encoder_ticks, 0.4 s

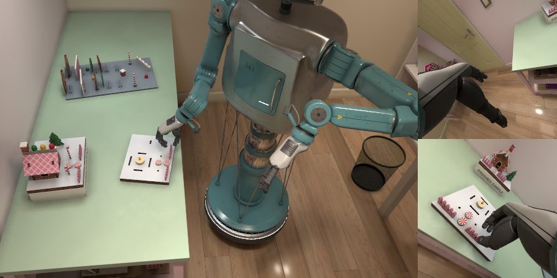R joints 12 8 -32 110 -23 -103 69, 408 -170 78, -5 3 -100, 72 -69 -5, 21, tips 15 29 124, 21 64 125, 4 65 125. L joints 118 78 -113 137 60 -68 66, 412 294 313, 0 0 -100, -100 0 0, 96, tips 15 12 123, 21 -106 124, 4 -106 125. Torso joints 378. Base. Camera 1052 567 1162, -52 -44 -73, -69 73 6
2183,2139,1678,3298,1785,877,2836,21,15,29,124,21,64,125,4,65,125,3394,2930,757,3602,2732,1273,2793,96,15,12,123,21,-106,124,4,-106,125,378,0,0,2048

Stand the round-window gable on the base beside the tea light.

2182,2142,1682,3300,1788,878,2834,21,15,29,124,21,64,125,4,65,125,3395,2924,758,3604,2732,1269,2800,96,15,12,123,21,-106,124,4,-106,125,378,0,-4,2045
